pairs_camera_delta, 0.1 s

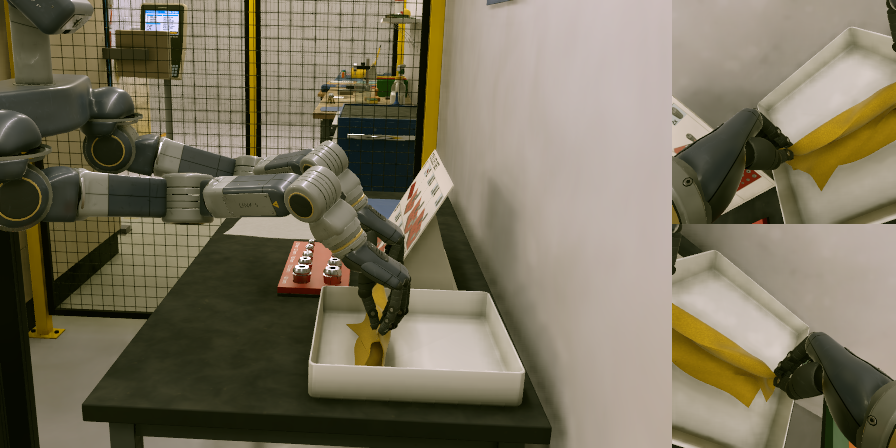R 74 155 1112, -3 96 27, 100 4 -4, 0, tips 15 36 125, 21 49 125, 5 50 127, -12 47 122, -28 49 110. L 83 100 1308, -4 96 27, -100 -5 4, 0, tips 15 -41 125, 21 -52 126, 3 -51 125, -12 -47 122, -28 -49 109. Base. Camera 554, 2 -96 -27

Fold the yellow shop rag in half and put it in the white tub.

R: position x=+15 y=+1 z=-1 rotation rx=+0.0 ry=+0.1 rz=-0.2 thumb thumb_x=+6 thumb_y=+41 thumb_z=-22 index index_x=-3 index_y=-22 index_z=-12 middle middle_x=+0 middle_y=-14 middle_z=-8 little little_x=+0 little_y=+0 little_z=+0 | L: position x=+15 y=+1 z=+0 rotation rx=-0.1 ry=+0.0 rz=-0.4 thumb thumb_x=+6 thumb_y=-42 thumb_z=-24 index index_x=-3 index_y=+25 index_z=-12 middle middle_x=+2 middle_y=+10 middle_z=-6 ring ring_x=+0 ring_y=+1 ring_z=+0 little little_x=+0 little_y=+0 little_z=+0 | base forward=+0 left=+0 turn_left=+0.0
